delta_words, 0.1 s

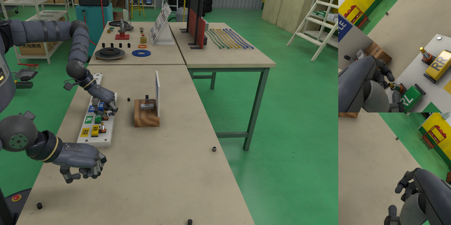R -196 497 473, 6 100 2, 87 -6 48, 15, tips 17 26 106, 17 68 108, 7 44 74, -10 40 66, -21 39 59. L -244 581 900, 5 100 -1, -98 5 20, 12, tips 17 -28 106, 18 -66 108, 6 -44 74, -10 -40 66, -21 -39 59. Base. Camera 621, 2 52 85, 100 -3 0

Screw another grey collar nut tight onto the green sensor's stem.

R right 0 close 1t500499501i500500500m500500500r500500500l500500500 L left 1 away 1 ccw 25 open 1t500500500i500500500m500500500r500500500l500500500 B500500500
